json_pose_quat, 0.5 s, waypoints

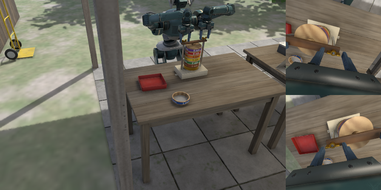R 435 -109 313, -1 -1 -100, 0 100 -1, 56. L 426 66 314, -1 0 -100, -1 100 0, 56. Base. Camera 1970 -870 1014, -78 21 -59, 27 96 -2
{"right": {"position": [0.435, -0.109, 0.313], "rotation": [0.005, -0.001, -1.000, 0.004], "gripper": 0.056}, "left": {"position": [0.426, 0.066, 0.314], "rotation": [0.003, 0.006, -1.000, 0.001], "gripper": 0.056}, "base": [0.000, 0.000, 0.000]}

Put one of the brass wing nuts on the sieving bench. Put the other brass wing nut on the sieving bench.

{"right": {"position": [0.426, -0.110, 0.314], "rotation": [0.004, -0.002, -1.000, 0.002]}, "left": {"position": [0.426, 0.067, 0.315], "rotation": [0.002, 0.005, -1.000, 0.001]}}
